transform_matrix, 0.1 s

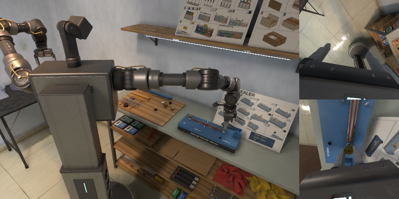R 98 -829 105, 0 0 -100, 95 -31 0, 25. L 534 380 359, 0 0 -100, 0 -100 0, 110. Base. Camera -819 -331 864, 86 -2 -52, -3 -100 -1
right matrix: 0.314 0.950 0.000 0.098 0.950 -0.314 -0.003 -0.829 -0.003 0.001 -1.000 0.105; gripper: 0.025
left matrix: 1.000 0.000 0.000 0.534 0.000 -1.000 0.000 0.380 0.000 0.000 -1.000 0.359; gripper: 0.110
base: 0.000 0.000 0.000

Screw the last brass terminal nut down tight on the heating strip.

right matrix: 0.314 0.950 0.000 0.098 0.950 -0.314 -0.003 -0.829 -0.003 0.001 -1.000 0.104; gripper: 0.018
